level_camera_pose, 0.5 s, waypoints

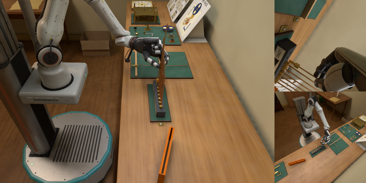R 115 573 831, 23 0 -97, 97 1 23, 0, tips 21 56 176, 34 76 178, 9 77 177, -14 60 79, -31 60 72. Base. Camera 743, 1 67 74, 100 -1 0
R529643458523500403597501523000t500500500i500500500m500500500r500500500l500500500 B500500500

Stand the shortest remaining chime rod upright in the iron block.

R529644458523499403597499523000t501514496i499493498m499495498l501499501
